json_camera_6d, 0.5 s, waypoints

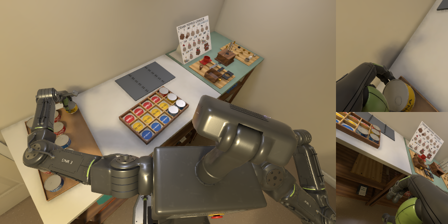R 448 130 855, -17 53 83, -43 -80 42, 28, tips 15 25 124, 24 68 125, 6 69 125, -10 40 66, -22 39 59. L -575 -39 922, -11 60 79, 32 77 -55, 59, tips 15 -8 124, 24 -83 125, 6 -82 125, -10 -40 61, -21 -40 55. Base. Camera 851, 12 -59 -80
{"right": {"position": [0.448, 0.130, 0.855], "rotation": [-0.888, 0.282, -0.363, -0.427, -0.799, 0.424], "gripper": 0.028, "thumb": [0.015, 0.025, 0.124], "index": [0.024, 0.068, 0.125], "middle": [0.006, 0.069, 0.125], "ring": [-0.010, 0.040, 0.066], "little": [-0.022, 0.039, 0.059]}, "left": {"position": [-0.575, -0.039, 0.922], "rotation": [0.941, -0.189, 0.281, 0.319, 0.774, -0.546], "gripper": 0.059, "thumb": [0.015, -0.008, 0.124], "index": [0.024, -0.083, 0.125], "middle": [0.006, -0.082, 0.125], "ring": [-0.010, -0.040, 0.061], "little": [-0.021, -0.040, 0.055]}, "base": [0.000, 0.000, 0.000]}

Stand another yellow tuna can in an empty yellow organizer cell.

{"right": {"position": [0.449, 0.130, 0.855], "rotation": [-0.888, 0.281, -0.364, -0.426, -0.799, 0.423], "gripper": 0.028, "thumb": [0.015, 0.025, 0.124], "index": [0.024, 0.069, 0.125], "middle": [0.006, 0.069, 0.125], "ring": [-0.010, 0.040, 0.065], "little": [-0.022, 0.039, 0.059]}, "left": {"position": [-0.446, -0.069, 0.920], "rotation": [0.947, -0.169, 0.274, 0.298, 0.782, -0.548], "gripper": 0.045, "thumb": [0.016, -0.025, 0.123], "index": [0.023, -0.075, 0.125], "middle": [0.006, -0.073, 0.123], "ring": [-0.010, -0.041, 0.058], "little": [-0.021, -0.041, 0.052]}, "base": [0.000, 0.000, -0.001]}
